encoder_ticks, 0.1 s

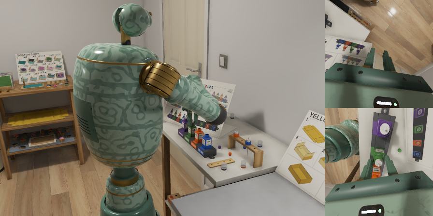R joints 57 7 -66 93 101 -134 -156, 415 9 106, -1 1 -100, 99 13 -1, 35. L joints 80 72 -81 109 117 -104 77, 420 379 177, 0 -1 -100, -14 99 -1, 24. Torso joints 377. Base. Camera -541 -1064 691, 55 77 -33, 81 -59 -3
2694,2129,1297,3104,3200,527,271,35,2953,2870,1129,3290,3376,869,2929,24,377,0,0,2048

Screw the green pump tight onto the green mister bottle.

2695,2129,1297,3103,3201,527,271,0,2953,2869,1129,3290,3376,869,2929,24,377,0,0,2048
